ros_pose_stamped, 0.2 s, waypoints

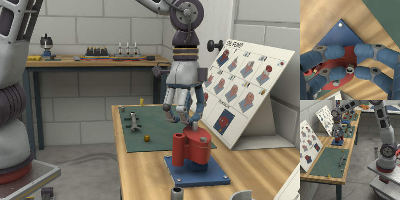R 452 -492 95, -9 -7 -99, 99 -13 -8, 11, tips 18 -14 130, 18 13 131, -18 14 130, -18 -14 130. Camera -215 -723 343, 87 42 -26, 44 -90 2
pose: {position: {x: 0.4519, y: -0.4918, z: 0.0951}, orientation: {x: -0.750, y: -0.659, z: 0.059, w: 0.004}}
gripper: {position: 0.0113}
thumb: {thumb_x: 0.0180, thumb_y: -0.0138, thumb_z: 0.1302}
index: {index_x: 0.0184, index_y: 0.0134, index_z: 0.1307}
middle: {middle_x: -0.0184, middle_y: 0.0136, middle_z: 0.1305}
ring: {ring_x: -0.0184, ring_y: -0.0138, ring_z: 0.1305}

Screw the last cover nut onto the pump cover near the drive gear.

pose: {position: {x: 0.4475, y: -0.4919, z: 0.0962}, orientation: {x: -0.675, y: -0.736, z: 0.060, w: 0.011}}
gripper: {position: 0.0026}
thumb: {thumb_x: 0.0181, thumb_y: -0.0097, thumb_z: 0.1302}
index: {index_x: 0.0184, index_y: 0.0091, index_z: 0.1307}
middle: {middle_x: -0.0184, middle_y: 0.0093, middle_z: 0.1304}
ring: {ring_x: -0.0184, ring_y: -0.0096, ring_z: 0.1305}
